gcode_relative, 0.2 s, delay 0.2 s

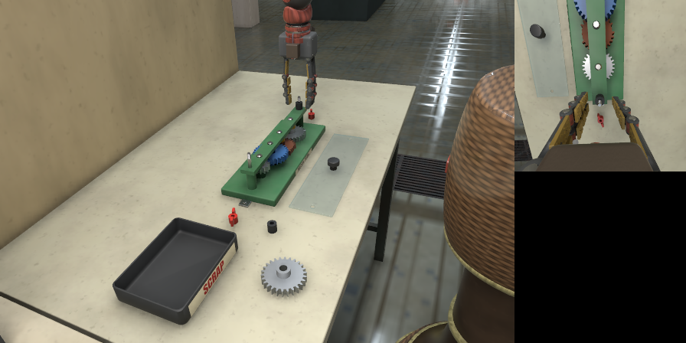R 635 -103 108, 0 1 -100, 98 18 0, 50. Base. Camera 83 808 571, 52 -65 -55, -81 -58 -8

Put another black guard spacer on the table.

G91 G1 X-0.4 Y-0.3 Z-1.5
